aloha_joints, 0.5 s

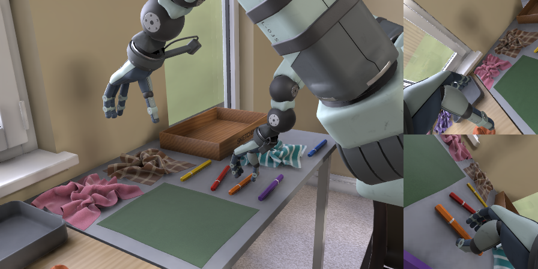R joints 115 31 37 122 40 37 -10, 472 -181 767, 0 0 -100, 100 -3 0, 36, tips 13 15 104, 17 63 105, 4 64 105, -10 64 102. L joints 152 25 42 110 48 -10 -11, 524 158 1025, 0 0 -100, -100 0 0, 81, tips 13 10 103, 18 -89 104, 3 -89 105, -11 -90 102. Torso joints 646. Base. Camera 13 657 1223, 55 -77 -33, -82 -57 -4
[2.654, 0.436, 0.728, 1.913, 0.845, -0.174, -0.200, 1.00, 0.013, 0.010, 0.103, 0.018, -0.089, 0.104, 0.003, -0.089, 0.105, -0.011, -0.090, 0.102, 2.015, 0.541, 0.644, 2.132, 0.704, 0.647, -0.171, 0.45, 0.013, 0.015, 0.104, 0.017, 0.063, 0.105, 0.004, 0.064, 0.105, -0.010, 0.064, 0.102, 0.646, 0.000, 0.000, 0.000]

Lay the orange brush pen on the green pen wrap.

[2.654, 0.436, 0.728, 1.913, 0.845, -0.174, -0.200, 1.00, 0.013, 0.010, 0.103, 0.018, -0.089, 0.104, 0.003, -0.089, 0.105, -0.011, -0.090, 0.102, 1.993, 0.537, 0.637, 2.118, 0.685, 0.661, -0.184, 0.45, 0.013, 0.015, 0.105, 0.017, 0.064, 0.105, 0.004, 0.063, 0.105, -0.010, 0.065, 0.102, 0.646, 0.000, 0.000, 0.000]
